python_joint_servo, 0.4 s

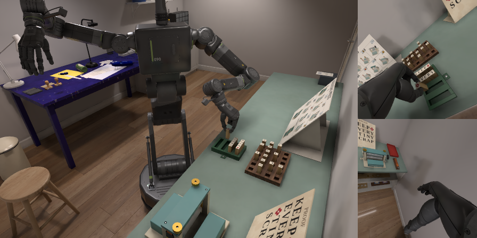R joints 10 107 15 101 102 -74 15, 394 -464 480, 0 0 -100, 100 0 0, 96, tips 15 -12 123, 21 106 124, 4 106 125, -13 107 122, -28 104 102. L joints 32 46 -53 121 16 -108 97, 395 264 108, -1 1 -100, -67 -74 0, 4, tips 15 -33 124, 16 -59 125, 7 -45 63, -10 -42 56, -22 -42 51. Torso joints 382. Base. Camera 1251 -73 722, -85 10 -52, 13 99 -3
right.servo_j([0.168, 1.861, 0.261, 1.760, 1.788, -1.295, 0.265])
right.gripper.move(0.096)
right.move_thumb(0.015, -0.012, 0.123)
right.move_index(0.021, 0.106, 0.124)
right.move_middle(0.004, 0.106, 0.125)
right.move_ring(-0.013, 0.107, 0.122)
right.move_little(-0.028, 0.104, 0.102)
left.servo_j([0.551, 0.794, -0.917, 2.111, 0.273, -1.885, 1.697])
left.gripper.move(0.004)
left.move_thumb(0.015, -0.033, 0.124)
left.move_index(0.016, -0.059, 0.125)
left.move_middle(0.007, -0.045, 0.063)
left.move_ring(-0.010, -0.042, 0.056)
left.move_little(-0.022, -0.042, 0.051)
torso.move(0.382)
base.move(0.000, 0.000, 0.000)

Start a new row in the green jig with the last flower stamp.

right.servo_j([0.168, 1.860, 0.260, 1.761, 1.788, -1.294, 0.265])
left.servo_j([0.491, 0.817, -0.931, 2.093, 0.238, -1.818, 1.720])
left.gripper.move(0.000)
left.move_thumb(0.016, -0.045, 0.120)
left.move_index(0.018, -0.048, 0.121)
left.move_ring(-0.011, -0.043, 0.056)
left.move_little(-0.021, -0.041, 0.051)
